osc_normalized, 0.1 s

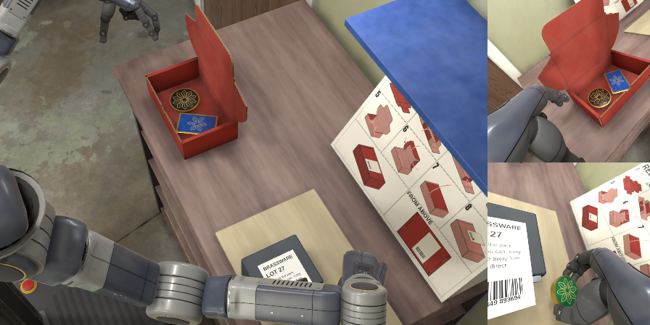R 563 -382 826, 3 -3 -100, 64 77 0, 43, tips 15 18 124, 24 76 125, 6 75 126, -9 41 57, -21 41 52. L 406 334 907, -8 -24 -97, -94 34 0, 96, tips 15 12 123, 23 -106 124, 6 -106 125, -10 -40 66, -22 -39 59. Base. Camera 210 -648 1878, 24 48 -84, 90 -45 0

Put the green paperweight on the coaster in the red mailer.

[-0.004, 0.010, 0.041, 0.000, 0.000, 0.000, 0.42, 0.000, 0.000, 0.000, 0.000, 0.000, 0.000, 0.000, 0.000, 0.000, 0.000, 0.000, 0.000, 0.000, 0.000, 0.000, 0.000, 0.000, 0.000, 0.000, 0.000, 0.000, -1.00, 0.000, 0.000, 0.000, 0.000, 0.000, 0.000, 0.000, 0.000, 0.000, 0.000, 0.000, 0.000, 0.000, 0.000, 0.000, 0.000, 0.000, 0.000]
